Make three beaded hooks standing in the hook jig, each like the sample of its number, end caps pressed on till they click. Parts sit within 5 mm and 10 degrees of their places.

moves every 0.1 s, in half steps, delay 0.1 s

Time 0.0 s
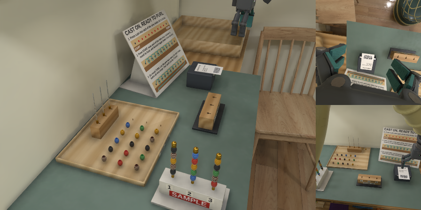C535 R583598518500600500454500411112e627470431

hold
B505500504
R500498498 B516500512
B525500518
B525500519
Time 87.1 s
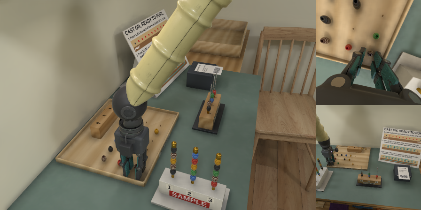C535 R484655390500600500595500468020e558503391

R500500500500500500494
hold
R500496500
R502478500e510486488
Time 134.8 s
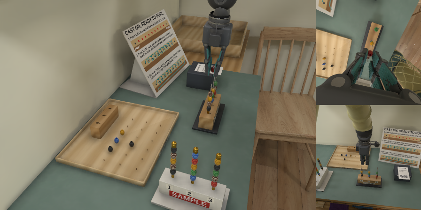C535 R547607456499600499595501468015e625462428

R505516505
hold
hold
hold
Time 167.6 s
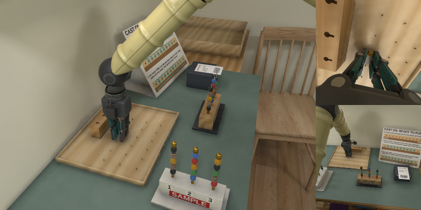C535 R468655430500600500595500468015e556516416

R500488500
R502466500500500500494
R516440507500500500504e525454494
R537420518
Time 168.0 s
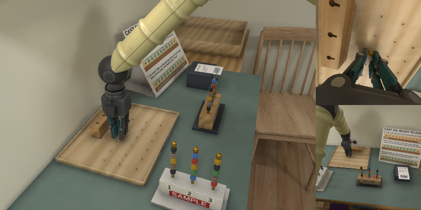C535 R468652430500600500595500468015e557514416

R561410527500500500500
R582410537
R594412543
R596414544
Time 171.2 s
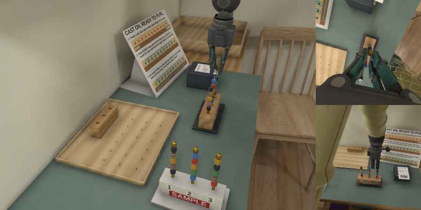C535 R553613471500600500595500468015e627466438

R500528500
R498528500
R500518500500500500511
R502508498
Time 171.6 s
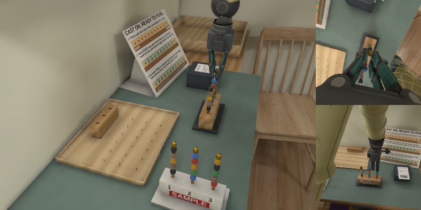C535 R552618471500600500595500468015e623468439

hold
hold
hold
hold
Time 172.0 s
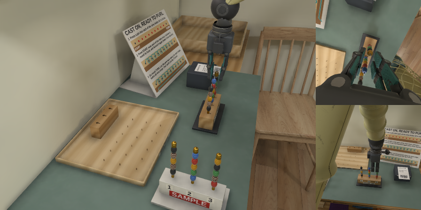C535 R552619471500600500595500468026e622469439

hold
hold
R500476500
R498452498
R487428495
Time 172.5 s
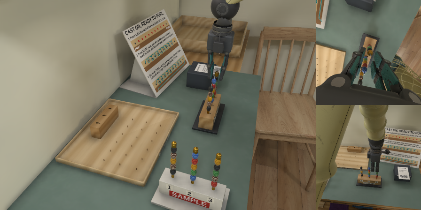C535 R552617471500600500595500468026e624468438

R471418490
R439436483
R409462477500500500520
R385492472e420522481
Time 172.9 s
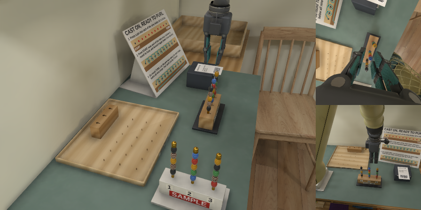C535 R545602469500600500595500468026e628464433

R375514471
R374530469
R377540470
R380550469
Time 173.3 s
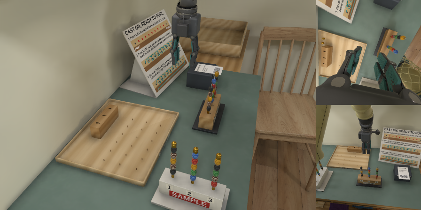C535 R519603462501600500595500468046e608471430

R382556469
R380558469
R383558471
R383558471
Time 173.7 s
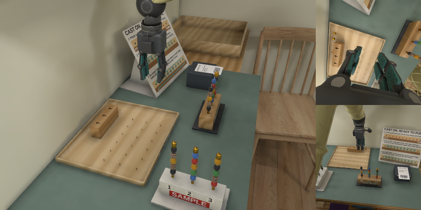C535 R493615456501600500595499468046e585486428

R383558471e411588477
R387558472
R396554474
R416548480
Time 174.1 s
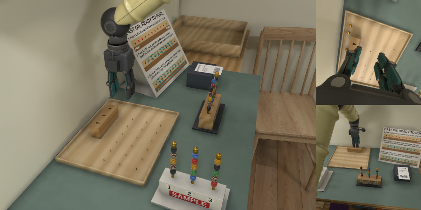C535 R467627449501600500595499468046e566505424

R437544485
R463536492
R485526497
R498514498
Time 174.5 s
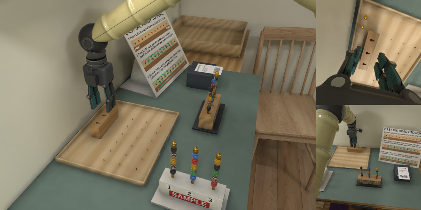C535 R453636446501600500595499468046e556521421

hold
hold
hold
R498514502
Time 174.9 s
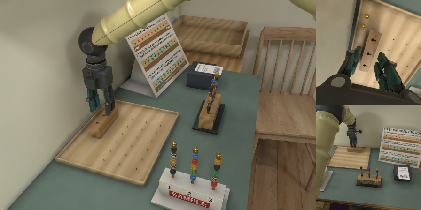C535 R453638446500600500595500468046e555522421

R498528502
R500538502
R500540500
R500530500
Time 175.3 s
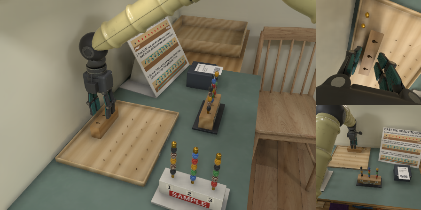C535 R452644446500600500595500468046e554525422

R500518500
hold
hold
hold
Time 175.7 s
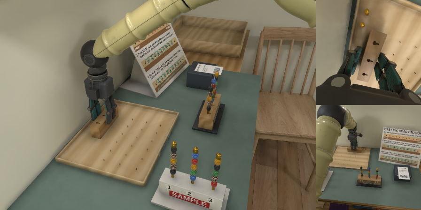C535 R453648446500600500595500468046e553528422

R500500498500500500480
hold
hold
hold
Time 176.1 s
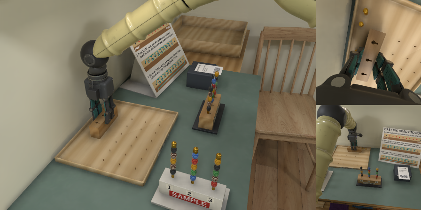C535 R453648446500600500595500468035e553528422

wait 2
R502500500
R506500499
R510500498
R513500495
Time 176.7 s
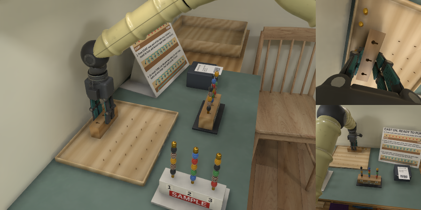C535 R453648446500600500595500468035e553528422

R511500495
R509500496
R509500496
R511500495
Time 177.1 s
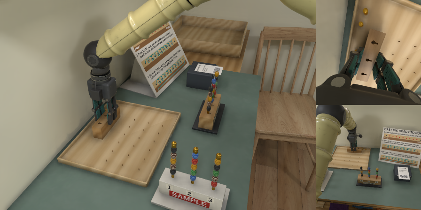C535 R455648445500600500595500468035e554525422

R512500497
R512500497
R509500496
R509500496
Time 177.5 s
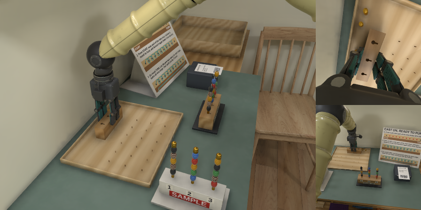C535 R457648445499600500595501468035e555523422

R509500496
hold
hold
hold
R500500500500500500511
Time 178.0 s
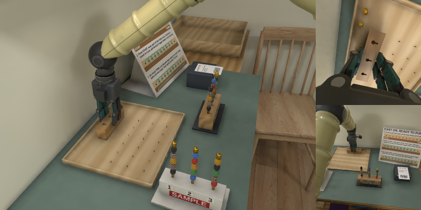C535 R459648444500600500595500468035e555522422

hold
hold
hold
hold
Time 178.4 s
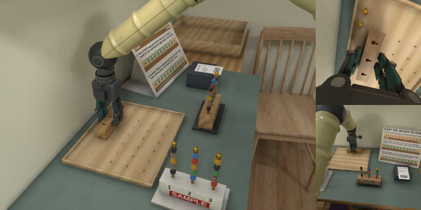C535 R459648444500600500595500468046e555522422

hold
R498478500
R498458500500504500500
R496452499500530500500
R492462500500558498474
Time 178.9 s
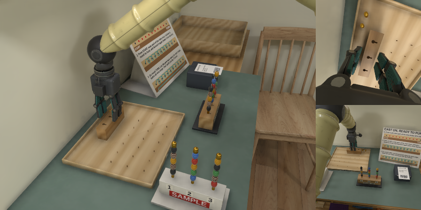C535 R458643444499600500593501464046e556519422

R482472504500576500500
R480482504500586500500
R479488505500588500500e477516454
R477492505500590500500
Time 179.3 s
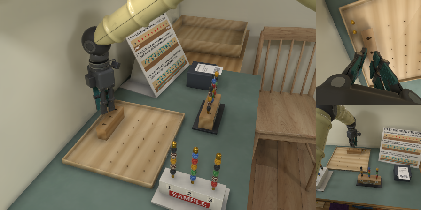C535 R455637445500600500556500417020e554518414

R474498504500590500500
R475504506500588500500
R477514507500580500500
R480522504500568500500
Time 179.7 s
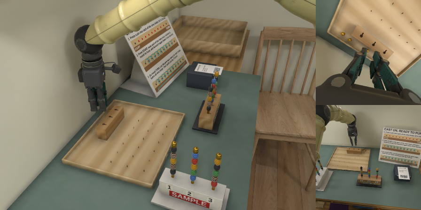C535 R449637447500600500492500400020e549524406

R488528503502540500500
R496524501
R502514500500502502500
hold
